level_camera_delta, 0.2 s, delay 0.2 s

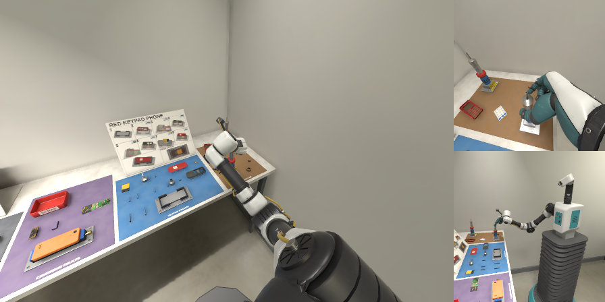R 40 456 641, -27 78 56, 90 0 43, 24, tips 15 19 124, 15 73 126, 7 43 69, -10 40 60, -22 40 54. Base. Head -43 35. Camera 638, 1 59 80, 100 -2 0

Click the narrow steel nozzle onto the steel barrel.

R500493499500500500498t500501500i500500500m500500505r500500503l501499505 B500500500
